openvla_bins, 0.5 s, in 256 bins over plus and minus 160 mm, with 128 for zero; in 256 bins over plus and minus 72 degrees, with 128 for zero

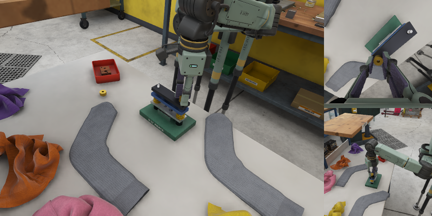R 62 -33 577, -7 75 66, -3 -66 75, 22. Base. Camera 480, 7 -75 -66

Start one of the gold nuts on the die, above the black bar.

128 128 128 121 204 195 38 128 128 128
